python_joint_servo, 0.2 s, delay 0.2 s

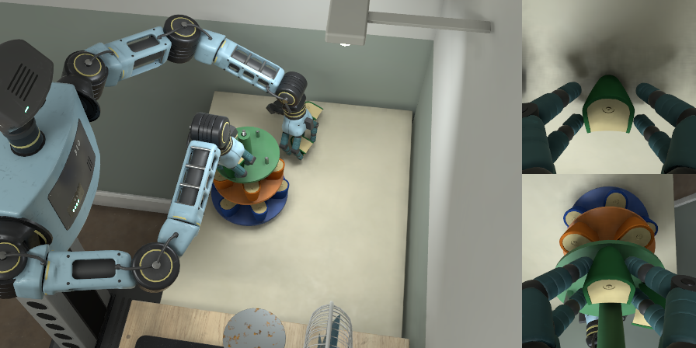R joints 76 -8 -73 81 -112 89 105, 411 185 231, 9 28 -96, -94 35 1, 28, tips 19 -22 129, 19 22 130, -19 28 131, -19 -28 131. L joints 65 56 -84 69 -96 63 79, 548 400 35, 13 -6 -99, 40 92 0, 51, tips 18 33 131, 19 -34 131, -19 -35 131, -19 35 131. Torso joints 759. Base. Camera 671 -664 1537, -12 53 -84, 99 16 -4
right.servo_j([1.323, -0.144, -1.280, 1.407, -1.946, 1.549, 1.827])
right.gripper.move(0.028)
right.move_thumb(0.019, -0.022, 0.129)
right.move_index(0.019, 0.022, 0.130)
right.move_middle(-0.019, 0.028, 0.131)
right.move_ring(-0.019, -0.028, 0.131)
left.servo_j([1.142, 0.981, -1.473, 1.200, -1.674, 1.101, 1.377])
left.gripper.move(0.051)
left.move_thumb(0.018, 0.033, 0.131)
left.move_index(0.019, -0.034, 0.131)
left.move_middle(-0.019, -0.035, 0.131)
left.move_ring(-0.019, 0.035, 0.131)
torso.move(0.759)
base.move(0.000, 0.000, 0.000)

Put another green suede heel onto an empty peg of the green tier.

right.servo_j([1.343, -0.146, -1.262, 1.410, -1.931, 1.570, 1.831])
right.gripper.move(0.052)
right.move_thumb(0.019, -0.035, 0.131)
right.move_index(0.019, 0.036, 0.131)
right.move_middle(-0.019, 0.039, 0.131)
right.move_ring(-0.019, -0.039, 0.131)
left.servo_j([1.147, 0.986, -1.472, 1.208, -1.675, 1.107, 1.381])
left.gripper.move(0.015)
left.move_thumb(0.018, 0.016, 0.127)
left.move_index(0.019, -0.010, 0.125)
left.move_middle(-0.019, -0.010, 0.125)
left.move_ring(-0.019, 0.010, 0.125)
